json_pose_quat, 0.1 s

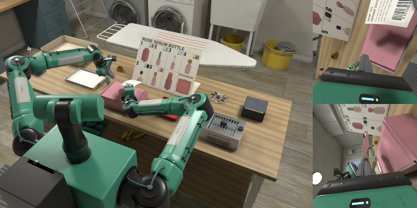R 671 189 166, 82 57 -9, -7 -5 -100, 0. L 740 337 153, 41 -20 -89, -91 -12 -39, 0. Base. Camera -327 -458 1045, 69 33 -65, 43 -90 -1
{"right": {"position": [0.671, 0.189, 0.166], "rotation": [0.598, -0.654, 0.341, -0.314], "gripper": 0.000}, "left": {"position": [0.740, 0.337, 0.153], "rotation": [0.066, -0.716, 0.658, -0.222], "gripper": 0.000}, "base": [0.000, 0.000, 0.000]}

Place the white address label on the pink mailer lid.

{"right": {"position": [0.660, 0.230, 0.147], "rotation": [0.598, -0.654, 0.340, -0.314]}, "left": {"position": [0.739, 0.337, 0.154]}}
